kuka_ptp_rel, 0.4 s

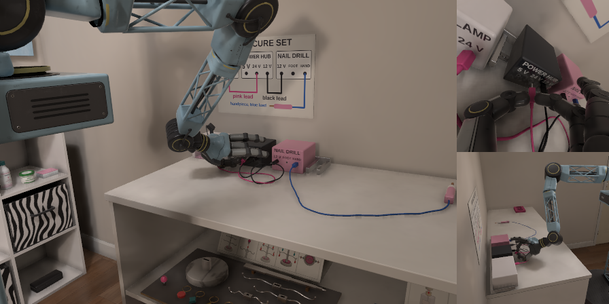R joints 13 84 41 106 22 -80 9, 817 165 40, 87 -19 -46, 13 -80 59, 6, tips 0 -17 158, 30 93 177, 0 13 161, -30 93 177. Torso joints 655. Base. Camera -128 -655 420, 70 66 -27, 68 -73 -4

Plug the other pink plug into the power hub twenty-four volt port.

PTP_REL {A1 0.03, A2 -0.10, A3 -0.06, A4 0.51, A5 -0.02, A6 -0.37, A7 0.22}
GRIP(0.0)
SET_index({index_x 0.0, index_y 1.1, index_z -0.5})
